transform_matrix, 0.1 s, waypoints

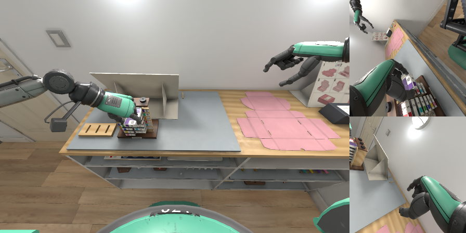R 473 -345 342, 28 22 -94, 72 60 35, 35, tips 15 12 124, 15 81 125, 7 44 74, -10 40 66, -21 39 60. L 382 167 203, 27 2 -96, 2 100 3, 27, tips 14 -17 124, 15 -75 125, 7 -45 62, -10 -43 56, -22 -42 50. Base. Head 0 45. Camera 100 0 541, 68 0 -74, 0 -100 0
right matrix: -0.640 0.717 0.277 0.473 0.769 0.602 0.216 -0.345 -0.012 0.351 -0.936 0.342; gripper: 0.035; thumb: 0.015 0.012 0.124; index: 0.015 0.081 0.125; middle: 0.007 0.044 0.074; ring: -0.010 0.040 0.066; little: -0.021 0.039 0.060
left matrix: -0.962 0.015 0.274 0.382 0.022 1.000 0.021 0.167 -0.274 0.026 -0.961 0.203; gripper: 0.027; thumb: 0.014 -0.017 0.124; index: 0.015 -0.075 0.125; middle: 0.007 -0.045 0.062; ring: -0.010 -0.043 0.056; little: -0.022 -0.042 0.050
base: 0.000 0.000 0.000
head: 0.001 0.785

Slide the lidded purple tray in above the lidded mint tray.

right matrix: -0.640 0.718 0.273 0.473 0.768 0.602 0.218 -0.345 -0.008 0.349 -0.937 0.341; thumb: 0.016 0.012 0.124; index: 0.015 0.082 0.125; ring: -0.010 0.039 0.065
left matrix: -0.959 0.014 0.284 0.399 0.018 1.000 0.013 0.167 -0.284 0.018 -0.959 0.201; gripper: 0.013; thumb: 0.015 -0.038 0.120; index: 0.018 -0.054 0.120; middle: 0.007 -0.044 0.063; ring: -0.010 -0.044 0.055; little: -0.021 -0.042 0.050
head: -0.004 0.785
